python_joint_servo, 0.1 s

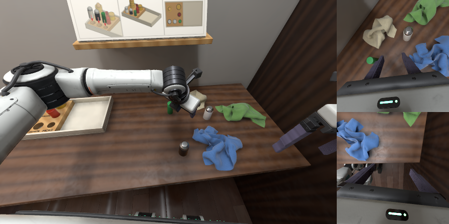R joints -2 127 -7 125 117 -63 26, 328 -388 957, 0 -1 -100, 0 -100 1, 128. L joints 85 14 -93 95 -118 70 48, 524 -56 891, 41 -23 -88, -60 -80 -7, 66. Torso joints 338. Base. Head 3 49. Camera 148 4 1305, 66 3 -75, 5 -100 0
right.servo_j([-0.040, 2.216, -0.129, 2.180, 2.045, -1.095, 0.462])
right.gripper.move(0.128)
left.servo_j([1.492, 0.244, -1.615, 1.662, -2.056, 1.227, 0.846])
left.gripper.move(0.066)
torso.move(0.338)
base.move(0.000, 0.000, 0.000)
head.move(0.052, 0.850)

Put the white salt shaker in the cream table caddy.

right.servo_j([-0.039, 2.215, -0.129, 2.179, 2.046, -1.096, 0.460])
left.servo_j([1.476, 0.124, -1.611, 1.500, -2.047, 1.182, 0.763])
head.move(0.050, 0.848)
